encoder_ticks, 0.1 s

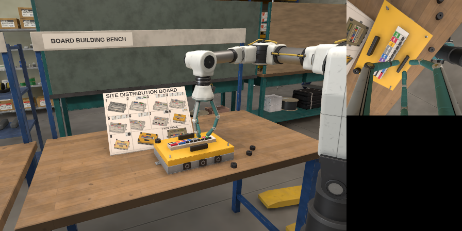R joints 94 30 -93 100 -89 88 96, 475 -22 131, 1 0 -100, -90 43 -1, 32, tips 0 -23 200, 20 11 199, -19 11 199. Torso joints 380. Base. Camera -21 723 497, 63 -72 -30, -76 -65 -3
3118,2385,995,3181,1038,3051,3136,32,0,-23,200,20,11,199,-19,11,199,380,0,0,2048

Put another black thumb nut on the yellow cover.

3111,2435,985,3311,1030,3043,2881,32,0,-23,200,20,11,199,-19,11,200,381,0,0,2048
